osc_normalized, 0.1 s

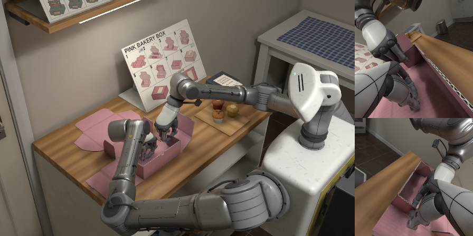R 625 -80 906, -1 -14 -99, 1 99 -14, 0, tips 18 41 122, 21 57 124, 7 47 69, -11 45 61. L 644 22 863, 1 -5 -100, -3 100 -5, 0, tips 19 -44 120, 21 -53 121, 7 -49 68, -11 -46 60. Base. Camera -237 875 2040, 51 -59 -62, -74 -67 3

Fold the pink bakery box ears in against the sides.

[0.000, 0.000, 0.000, 0.000, 0.000, 0.000, 0.99, 0.000, 0.000, 0.000, 0.000, 0.000, 0.000, 0.000, 0.000, 0.000, 0.000, 0.000, 0.000, 0.000, 0.000, 0.000, 0.000, 0.000, 0.000, 1.00, 0.000, 0.000, 0.000, 0.000, 0.000, 0.000, 0.000, 0.000, 0.000, 0.000, 0.000, 0.000, 0.000, 0.000, 0.000]
